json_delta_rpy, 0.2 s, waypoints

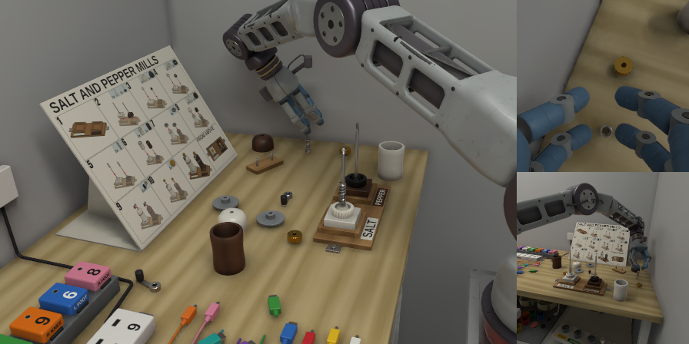R 760 -522 926, -54 -20 -82, -35 94 0, 21, tips 19 -19 147, 18 18 147, -18 18 146, -18 -18 147. Base. Camera 435 616 1376, 34 -83 -44, -93 -36 -6

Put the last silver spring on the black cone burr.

{"arm": {"position": {"x": -1.3, "y": 1.5, "z": -6.0}, "rotation": {"roll": 0.0, "pitch": -0.1, "yaw": 0.1}, "thumb": {"thumb_x": 0.0, "thumb_y": -0.2, "thumb_z": 0.1}, "index": {"index_x": 0.0, "index_y": 0.5, "index_z": 0.3}, "middle": {"middle_x": 0.0, "middle_y": -0.2, "middle_z": -0.1}, "ring": {"ring_x": 0.0, "ring_y": 0.5, "ring_z": -0.1}}}
